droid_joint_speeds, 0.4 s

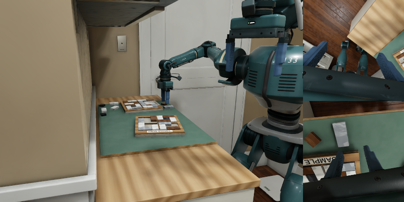R joints 68 131 -85 118 -82 73 3, 148 -564 67, 0 1 -100, 30 95 1, 45. L joints 133 18 -111 72 -50 98 -131, 480 97 335, 0 0 -100, 0 -100 0, 110. Torso joints 352. Base. Camera 1024 361 398, -62 -74 -25, -77 64 -1

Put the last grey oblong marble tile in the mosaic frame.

[0.00, 0.08, -0.14, -0.13, 0.01, -0.11, 0.00, 0.59, 0.00, 0.00, 0.00, 0.01, 0.00, 0.00, 0.00, 0.00, 0.000, 0.000, 0.000, 0.000]
